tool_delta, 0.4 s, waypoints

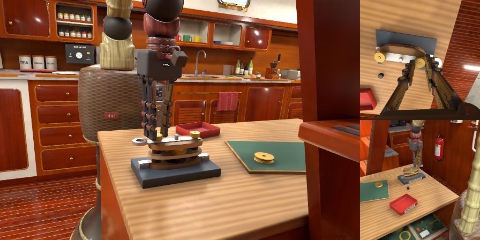R -44 169 556, -1 100 0, -83 -1 -56, 24. Base. Camera 285, 1 25 97, 100 -6 0

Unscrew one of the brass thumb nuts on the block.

R500500500500500424490 B500500500
